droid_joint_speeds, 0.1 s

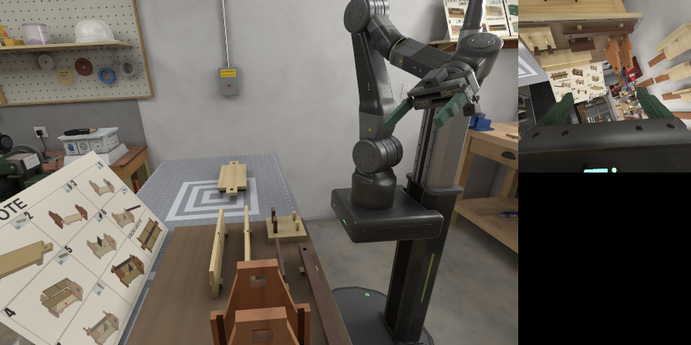R joints -116 -7 119 -61 78 -56, 152 315 331, 76 40 -51, -32 92 23, 103. Torso joints 533. Base. Camera 479 835 453, -2 -93 -38, -100 4 -5

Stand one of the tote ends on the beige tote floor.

[0.17, 0.21, -0.30, 0.09, -0.03, 0.48, 0.11, 0.000, 0.000, 0.000, 0.00]
